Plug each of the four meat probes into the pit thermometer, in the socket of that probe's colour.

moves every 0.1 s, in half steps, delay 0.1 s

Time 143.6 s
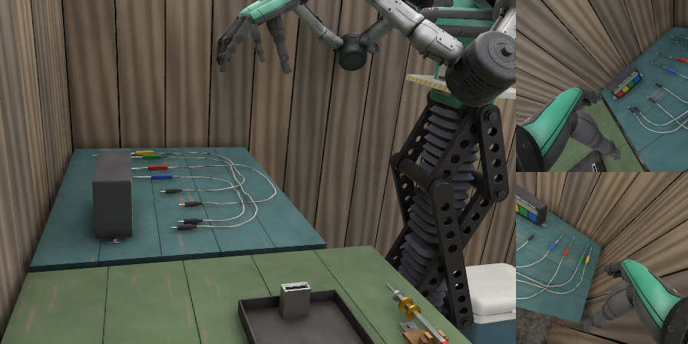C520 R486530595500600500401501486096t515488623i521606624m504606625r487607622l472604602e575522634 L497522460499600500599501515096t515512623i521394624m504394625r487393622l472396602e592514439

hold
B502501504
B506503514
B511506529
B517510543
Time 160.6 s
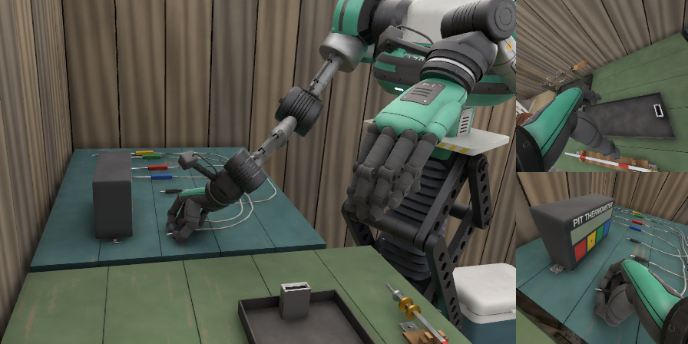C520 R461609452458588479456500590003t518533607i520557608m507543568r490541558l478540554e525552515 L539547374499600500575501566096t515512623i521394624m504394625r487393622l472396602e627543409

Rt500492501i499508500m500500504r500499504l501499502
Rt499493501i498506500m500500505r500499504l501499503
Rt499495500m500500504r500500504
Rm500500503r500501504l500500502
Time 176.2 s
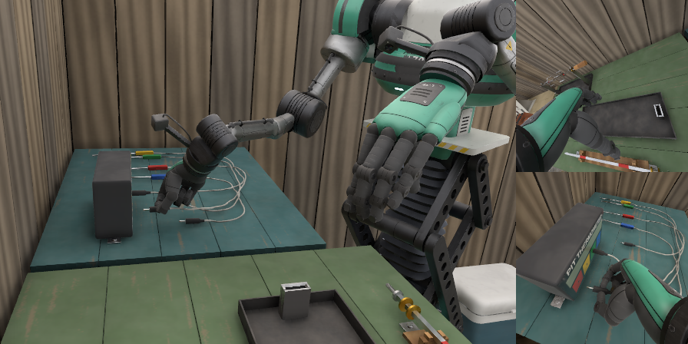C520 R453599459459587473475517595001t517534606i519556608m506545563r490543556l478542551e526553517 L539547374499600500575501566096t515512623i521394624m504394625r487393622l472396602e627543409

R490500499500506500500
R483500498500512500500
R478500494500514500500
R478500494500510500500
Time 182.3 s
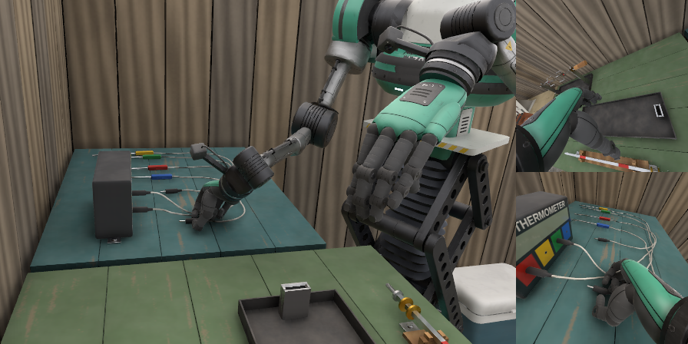C520 R469609468453588492483500599011t517528606i518566608m507544574r490540566l479539560e536560520 L539547374499600500575501566096t515512623i521394624m504394625r487393622l472396602e627544409

Rt500499501
Ri499501500
Rt501502501i500498500
Rt500504501i500496501
hold
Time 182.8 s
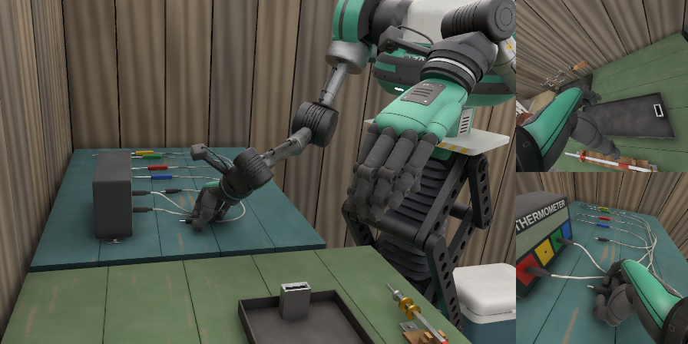C520 R469609468453588492483500599011t517529606i518566607m507544574r490540566l479539560e536560520 L539547374499600500575501566096t515512623i521394624m504394625r487393622l472396602e627544409

Rt500503500i500495500
Rt500502500i501495500
Rt500502500i501495500
Rt499502500i500495500
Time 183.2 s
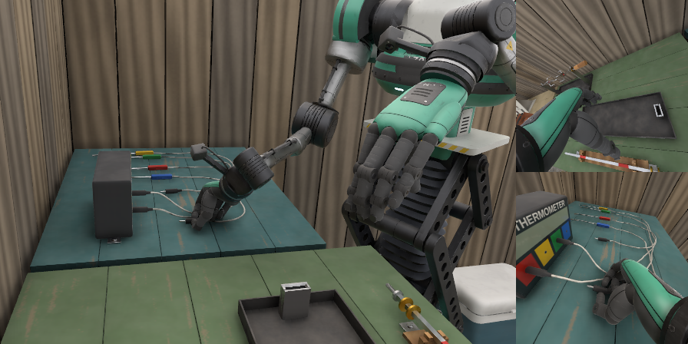C520 R469609468453588492483500599005t518533606i518561608m507544574r490540566l479539560e536560520 L539547374499600500575501566096t515512623i521394624m504394625r487393622l472396602e627544409

Rt499503500i500495500
Rt499500500i499500500
Rt500502499i501497499r500500499l500500499
Rt500505497i501494497m500500497r500500497l500500497
Rt500508497i501492497
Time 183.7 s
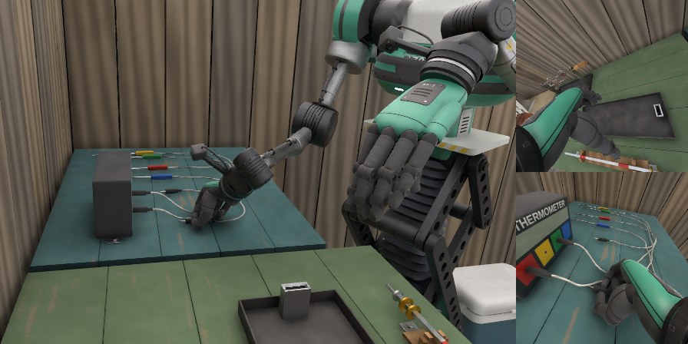C520 R469609468453588492483500599002t518534606i518557607m507544574r490540566l479539559e536560520 L539547374499600500575501566096t515512623i521394624m504394625r487393622l472396602e627544409

Rm500500497r500500497l501500497
Rm500500497r500500497l501501498
Rm500500497l501501498
Rm500500497r500500497l500500498
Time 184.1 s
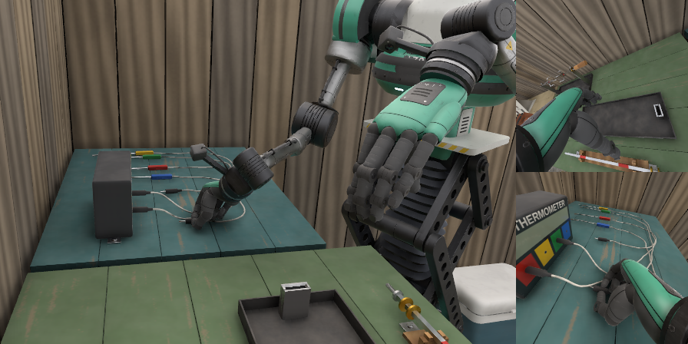C520 R469609468453588492483500599000t518535606i519556607m507544570r491540562l479540556e536560520 L539547374499600500575501566096t515512623i521394624m504394625r487393622l472396602e627544409

Ri502492496m500500497l500500498
Rm500500497r500500497l500500498
R503502500
R504494498m500500497r499501498l500501498
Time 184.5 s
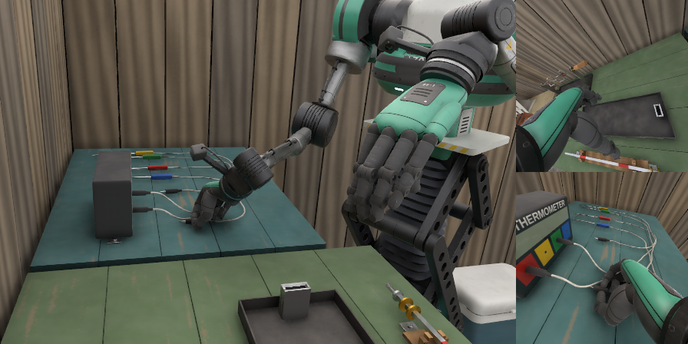C520 R469609468453588492483500599000t518535606i520556607m507544566r491540559l479540553e536560520 L539547374499600500575501566096t515512623i521394624m504394625r487393622l472396602e627544409

R510482498
R518466497i500493497m500501498
R514450502498500499500t501504498i500495498r500501499l500501499
R498434511i500496498m500501500r500502500l500501500
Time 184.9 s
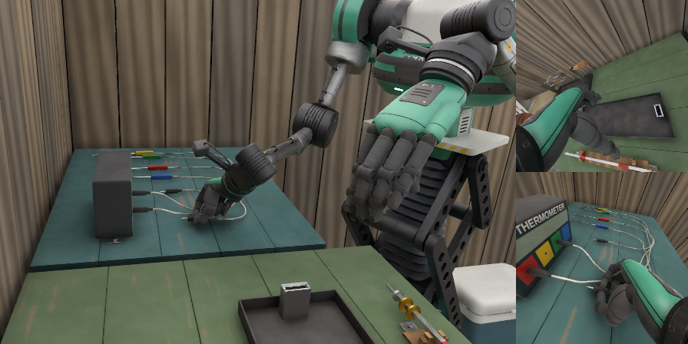C520 R471606467454588492483500599000t517535606i520556608m507544563r490541557l478541552e536561520 L539547374499600500575501566096t515512623i521394624m504394625r487393622l472396602e627544409

R468436531496498499500m500500501e474502530
R440458554489496498500t500505498i500495498e467506551
R420482571484494497500t500506497i500494497r500501499e469508566
R412496580481494494500t500504498i500496498e474508570
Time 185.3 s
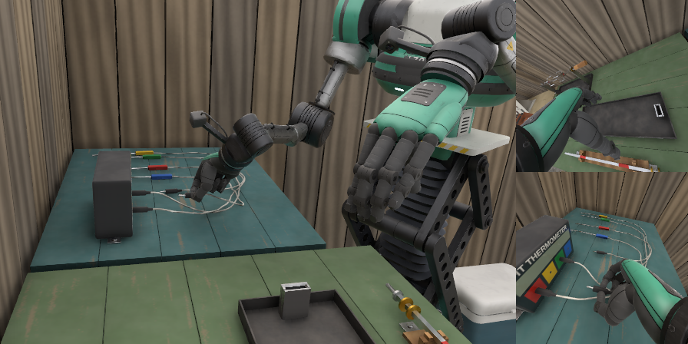C520 R467594472455588488481504598001t518534606i519556608m507545564r490542557l478542552e533562526 L539547374499600500575501566096t515512623i521394624m504394625r487393622l472396602e627544409

R416502573483494496500i501496498r499500500l501499500e476504561
R430510559487496497500m500500501r500499501l501499501e481500547
R446516541493496499500
R459522526497498500500
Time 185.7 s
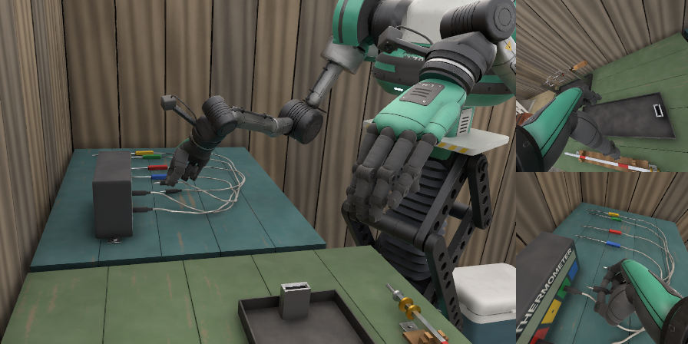C520 R450594486458588476478516596001t517534606i519556608m507545564r490542557l479541552e528563538 L539547374499600500575501566096t515512623i521394624m504394625r487393622l472396602e627544409

R468522515
R478516510
R486510507
R495504503
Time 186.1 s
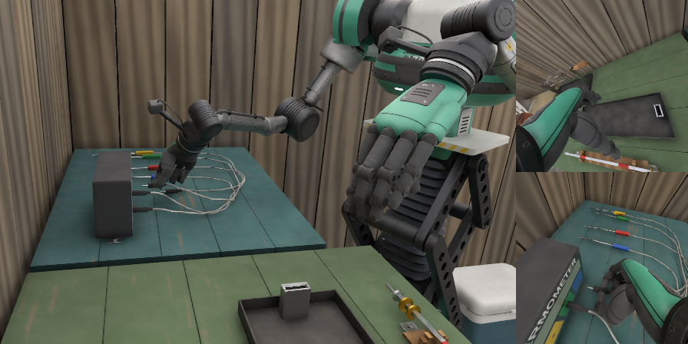C520 R444599490459587474477517596001t517534606i519556608m507545565r490542557l479541552e526562540 L539547374499600500575501566096t515512623i521394624m504394625r487393622l472396602e627543409

hold
hold
hold
R494498498500506500500
R485498495500510500500
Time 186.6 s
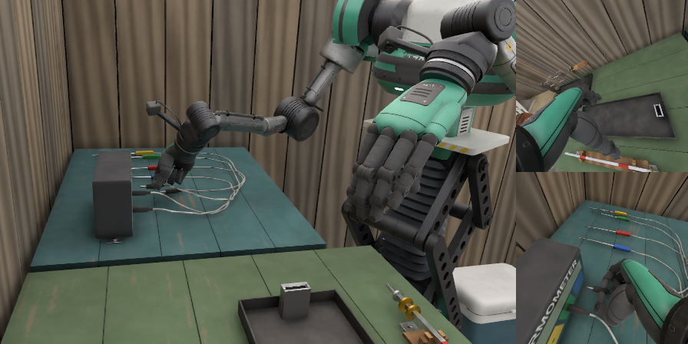C520 R443599491459587474477517596001t517534606i519556608m507545565r490542557l479541552e526562540 L539547374499600500575501566096t515512623i521394624m504394625r487393622l472396602e627543409

R480496493500510500500
R481498494
R484498494
R490498496
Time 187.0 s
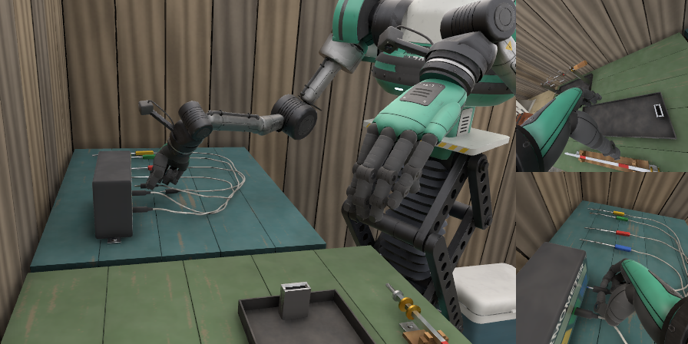C520 R439599490457587477483517597001t517534606i519556608m507545565r490542557l479541552e524559536 L539547374499600500575501566096t515512623i521394624m504394625r487393622l472396602e627543409

R494498498
hold
hold
hold
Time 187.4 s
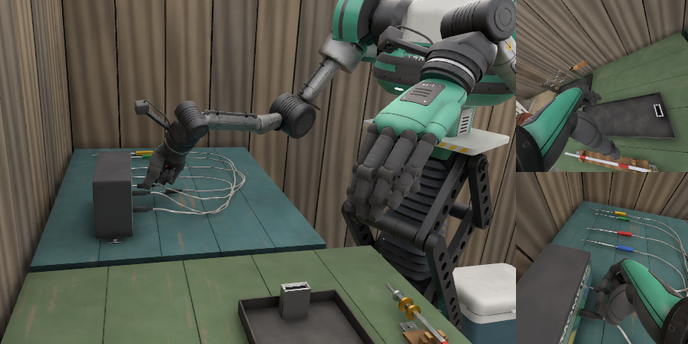C520 R438599489457587477483517597001t517534606i519556608m507545565r490542557l479541552e523559535 L539547374499600500575501566096t515512623i521394624m504394625r487393622l472396602e627543409

hold
Rt501508497i501493496m500499501r500500501l500500501
R497500500t502513494i502488493
R494500498t502516492i503485491m500500499r500501500l500500499
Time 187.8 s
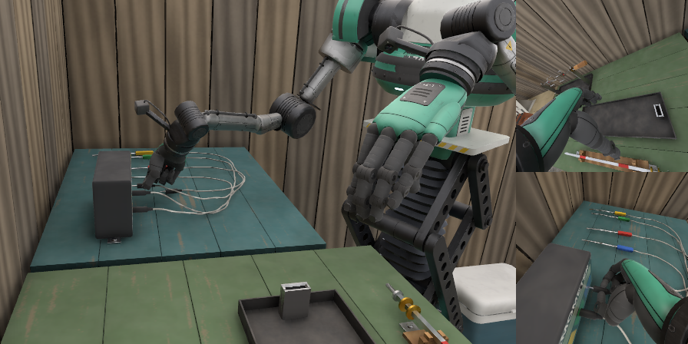C520 R438599489457587477483517597000t517535606i519556608m507544565r490542558l478541553e523559535 L539547374499600500575501566096t515512623i521394624m504394625r487393622l472396602e627543409

R493498496r500501498
R488498495t503519489i503482488l500501498
R484498494t504521486i504480485m500501499
R482498493t505524483i506478482
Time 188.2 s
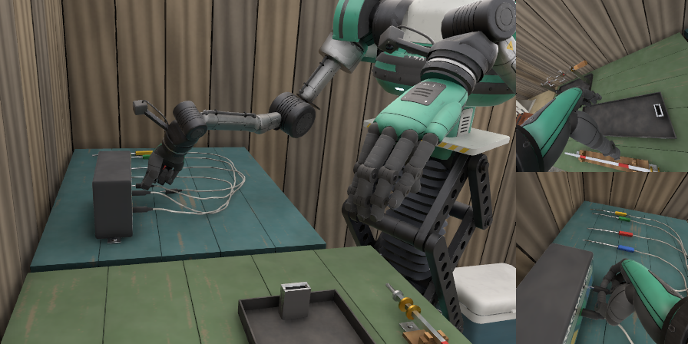C520 R437599489457587477483517597000t517535606i519556608m507545564r490543557l478542551e522558534 L539547374499600500575501566096t515512623i521394624m504394625r487393622l472396602e627543409

R482498493t505526481i506475480
R480498493t506528479i507473477
R475496492t506529478i507472475
R475496492m500500499
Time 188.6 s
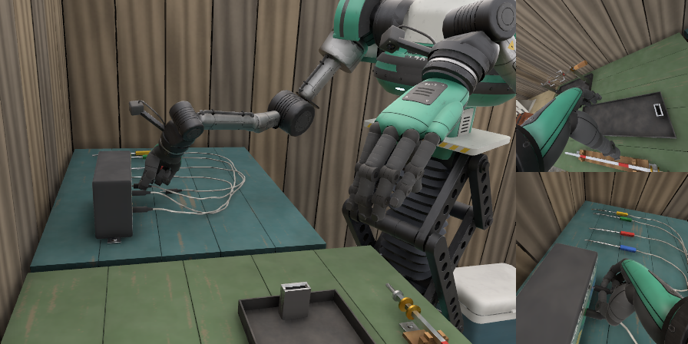C520 R435599488457588477483517597000t516537605i518557608m507545563r490543556l478542551e521557533 L540547374499600500575501566096t515512623i521394624m504394625r487393622l472396602e627543409

Rt507528477
R484498494
hold
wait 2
R494500498
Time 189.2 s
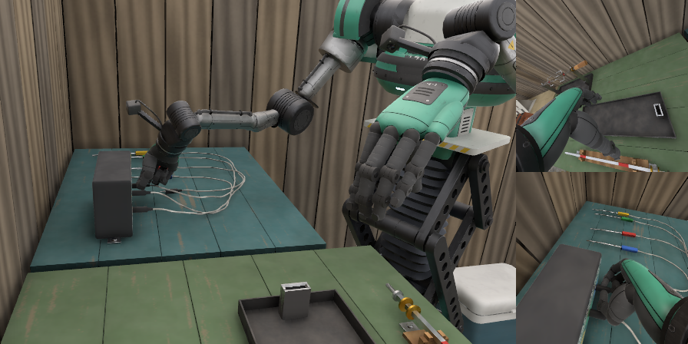C520 R434599487457587477483517597000t514539605i518558608m507545562r490543556l478542551e520556531 L540547374499600500575501566096t515512623i521394624m504394625r487393622l472396602e627543409

R502500501t506521485i506476483
R504500501t502508496i502490496
Rt499500499i500500501
Rt499499499i500501500
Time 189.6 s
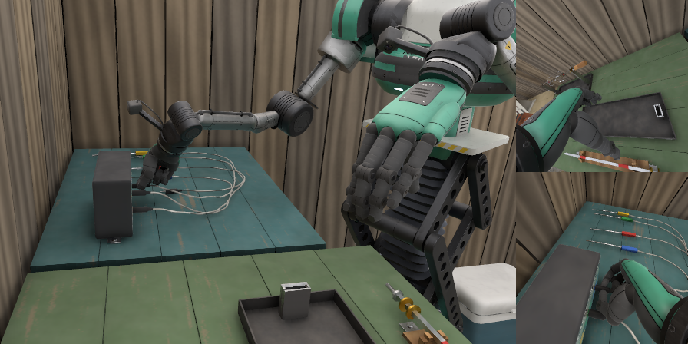C520 R435599488457587477483517597000t515538605i519558608m507545562r490543556l478542551e521557532 L539547374499600500575501566096t515512623i521394624m504394625r487393622l472396602e627543409

Rt499498499i499502499
Ri500502499
Rt500496500i499504500
hold
